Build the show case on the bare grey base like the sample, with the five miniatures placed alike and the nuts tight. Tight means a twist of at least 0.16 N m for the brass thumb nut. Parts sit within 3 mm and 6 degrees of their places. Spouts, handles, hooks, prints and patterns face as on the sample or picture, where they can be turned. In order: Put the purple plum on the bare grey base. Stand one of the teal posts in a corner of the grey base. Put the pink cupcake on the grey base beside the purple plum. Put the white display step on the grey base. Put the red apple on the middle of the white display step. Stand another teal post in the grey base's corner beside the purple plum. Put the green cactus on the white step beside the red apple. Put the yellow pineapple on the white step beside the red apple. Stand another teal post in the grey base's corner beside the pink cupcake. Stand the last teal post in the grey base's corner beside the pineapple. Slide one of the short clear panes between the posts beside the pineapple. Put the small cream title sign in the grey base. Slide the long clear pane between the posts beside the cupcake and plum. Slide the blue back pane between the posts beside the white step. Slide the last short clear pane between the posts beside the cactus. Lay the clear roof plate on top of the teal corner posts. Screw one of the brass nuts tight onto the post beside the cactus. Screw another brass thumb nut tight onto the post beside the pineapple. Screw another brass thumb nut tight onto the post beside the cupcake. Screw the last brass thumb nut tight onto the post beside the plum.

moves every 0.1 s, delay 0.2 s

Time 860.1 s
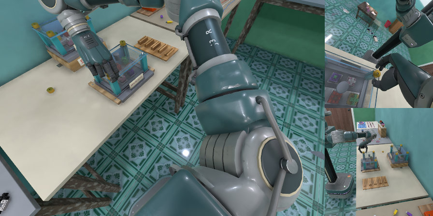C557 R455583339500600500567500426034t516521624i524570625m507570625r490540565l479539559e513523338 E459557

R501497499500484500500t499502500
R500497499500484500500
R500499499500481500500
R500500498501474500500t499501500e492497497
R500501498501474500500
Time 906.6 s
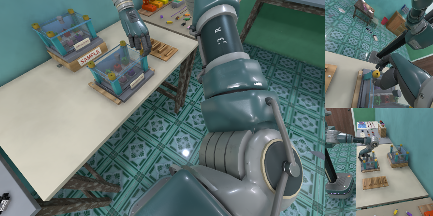C557 R481582373500600500559500419030t515524625i523569625m507569626r490540566l479539559e523522339 E459557

hold
hold
R499499499500502500500t500503500i500499501m500497500
R499499499500503500500t500506500i500496501m500494500e496500499
R500499499501503500500i500495500
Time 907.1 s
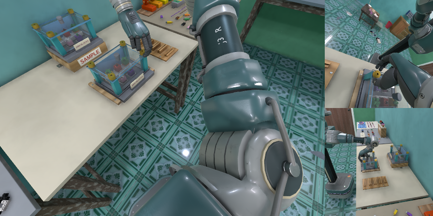C557 R481583373500600500564500423030t515524625i523569625m507569626r490540566l479539559e522522339 E459557

R500498498501504500500t500504499i500497499m500498499
R501498498500508500500t501508498i500496499m499497499r500500499l500501499
R501498499500513500500t501509497i500496499m499496498r500500497l501500497
R500499499500522500500t501507498i500497499m500497499l501500497e508513505
R500499498500531500500t501508498m500497499r500500497l501501497e516519508
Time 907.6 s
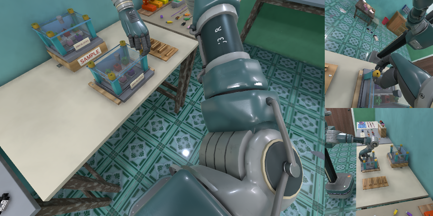C557 R481582373500600500555500416020t515529624i524564625m506564625r490540565l479539559e523521338 E459557

R501499498500541500500i499497499m500496498r500500497l501501497e526520508
R500499497500549500500t501508498r500500497
R500499497500553500500t502510498i499496499m500495498r500500497l500500498e545515501
R500499498500555500500t502511497r500500497l500500498
R499499498500555501500t502513497i499495499e554514493
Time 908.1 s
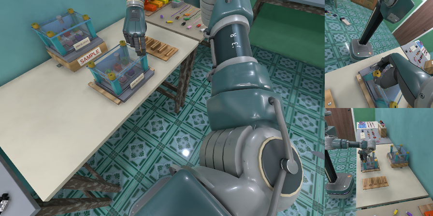C557 R481583373500600500487500401019t514530624i523563625m506563625r490540560l479540554e534528341 E459557

R499498498500555501500t502512497r499501498l500501498
R499499498500555501500
R499499498501554500500t501510497
R499499498501551500500t501509498i500496499r500501499l500501499
R498499498500547501500t501508498m500496499e530502484
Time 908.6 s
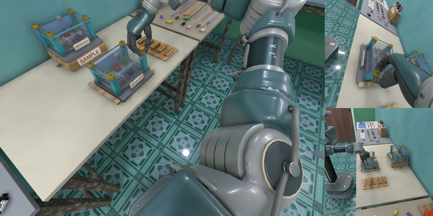C557 R480583373501600500409500459018t515531624i523564625m506564625r490541557l479541551e562535336 E459557

R498499499500545501500t501507498i500497499m500497499r500502499
R499499499500543501500i499498499
R499499498500543500500t501506498m500498499r500501500l500500501
R500499499500543500500r500500501e502507500
R500499499500544500500t501509498i500497499m500496499e495508505
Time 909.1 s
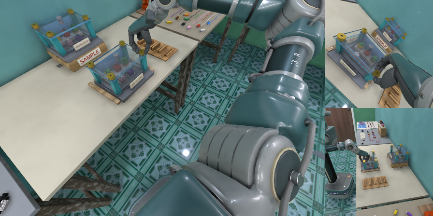C557 R480583373500600500409500542019t515530624i524563625m507563625r490543556l478542551e576536329 E459557

R500499500500547500500t502512497i500496499m499495498e485503510
R500498500500551500500t502512497i499495499r500500499
R500499500500554500500i499495499m500494498
R500499500500555500500r500501499l500500499e457481516
R500498500500553499500t501512497m500496499e456477513
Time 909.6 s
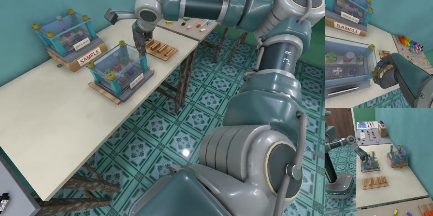C557 R480583373499600500474500596018t515530624i524563625m506563625r490543557l478542551e571537332 E459557

R501498499499548499500t501511497i499497499
R501498499499543499500t501510497m500497499e461487508
R501498500499539499500t501509498i500498499m500497499
R501499499499536499500t501508498m500498499e468489503
R501499499499535499500l501500501e469489501
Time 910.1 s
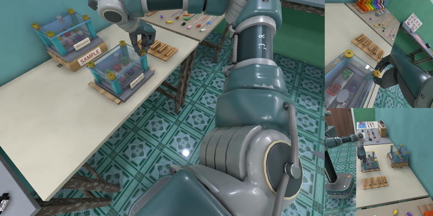C557 R480583374499600500558500582019t514529624i523563625m506563625r490543556l478542551e550528339 E459557

R501498499499533499500t502508498e473489499
R501498499499529499500t503509498m500497499e477490498
R501498499500520499500t503510498
R501498498500509500500
R501499498499503500500t504511498i499498500
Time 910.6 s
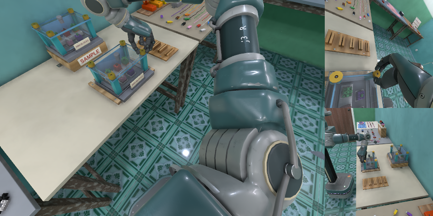C557 R481582374500600501593500537019t513529624i524563624m507564625r490543556l478542551e536522339 E459557

Rt505510498
Rt505509498i499499500
R501498499499499500500t502505499i500499500m500499500
R501498499499498500500t499500500i501500500m500499500
R501497499500495500500t499499500i500501500m500501500
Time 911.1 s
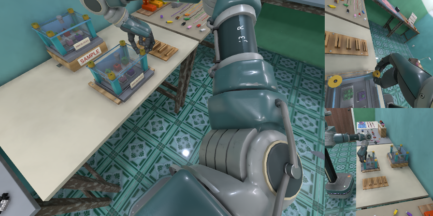C557 R481582374500600500595500532019t514529625i523563625m507563625r490543556l478542551e534522339 E459557

R500497499500492500500t500499500i500502500m500502500
R500497498500480500500t501499500i500503500m500503500
R500498498500464500500t501498500i500503500m500504500e525497497
R500499498500452500500t501496500i500505500m500505500r500498503l500499501
R500500498500449500500t501497499r500499503l501497503
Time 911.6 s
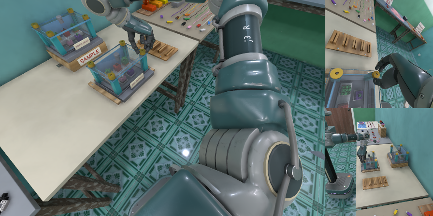C557 R481581374500600500584500554025t513526625i524565625m507566625r490543556l478542551e537521339 E459557

R500500498500449500500t501499499r500498506l500498505e546512492
R499500498501448500500r500499504l500499503
R499499498501448500500t501500500i500501500l500500502
R500499499500448500500r500500502l501500502e543524487
R500500499500449500500
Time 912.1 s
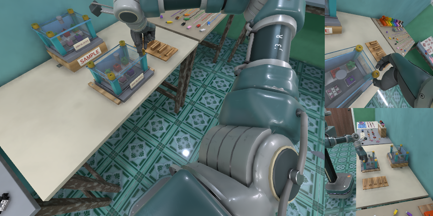C557 R480582373500600500504500600032t514523624i524569625m507570625r490541562l478539556e559525335 E459557

R500500498500451501500r500500502l500500502
R500500499500454501500r500500502l500500502
R500499499500456501500e511510495
R500499499500456500500r500499501
R500498499500456500500r500499501
